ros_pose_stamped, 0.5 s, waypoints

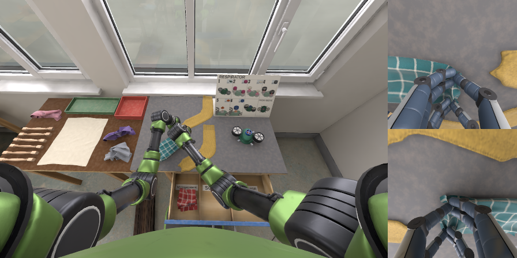R 524 72 785, 3 13 -99, -79 61 6, 0, tips 0 -9 145, 12 3 145, -12 4 147. L 583 122 785, -8 -3 -100, 64 -76 -3, 0, tips 0 9 145, 12 -2 146, -12 -2 147. Base. Head 0 57. Camera 104 1 1600, 54 0 -84, 0 -100 0
right_pose: {position: {x: 0.5241, y: 0.0721, z: 0.7846}, orientation: {x: -0.439, y: 0.896, z: 0.053, w: 0.041}}
right_gripper: {position: 0.0000}
right_thumb: {thumb_x: 0.0000, thumb_y: -0.0089, thumb_z: 0.1446}
right_index: {index_x: 0.0115, index_y: 0.0030, index_z: 0.1454}
right_middle: {middle_x: -0.0115, middle_y: 0.0036, middle_z: 0.1468}
left_pose: {position: {x: 0.5833, y: 0.1221, z: 0.7851}, orientation: {x: -0.938, y: -0.343, z: 0.043, w: 0.001}}
left_gripper: {position: 0.0000}
left_thumb: {thumb_x: 0.0000, thumb_y: 0.0092, thumb_z: 0.1453}
left_index: {index_x: 0.0115, index_y: -0.0024, index_z: 0.1456}
left_middle: {middle_x: -0.0115, middle_y: -0.0025, middle_z: 0.1466}
base: {forward: 0.0000, left: 0.0000, turn_left: 0.000}
head: {pan: 0.002, tilt: 0.999}

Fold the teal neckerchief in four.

right_pose: {position: {x: 0.5184, y: 0.0778, z: 0.8222}, orientation: {x: -0.439, y: 0.895, z: 0.057, w: 0.052}}
right_thumb: {thumb_x: 0.0000, thumb_y: 0.0028, thumb_z: 0.1394}
right_index: {index_x: 0.0115, index_y: -0.0042, index_z: 0.1423}
right_middle: {middle_x: -0.0115, middle_y: -0.0060, middle_z: 0.1420}
left_pose: {position: {x: 0.5772, y: 0.1275, z: 0.8225}, orientation: {x: -0.938, y: -0.343, z: 0.053, w: -0.003}}
left_thumb: {thumb_x: 0.0000, thumb_y: -0.0170, thumb_z: 0.1299}
left_index: {index_x: 0.0115, index_y: 0.0154, index_z: 0.1362}
left_middle: {middle_x: -0.0115, middle_y: 0.0185, middle_z: 0.1352}
base: {forward: -0.0001, left: -0.0002, turn_left: 0.000}
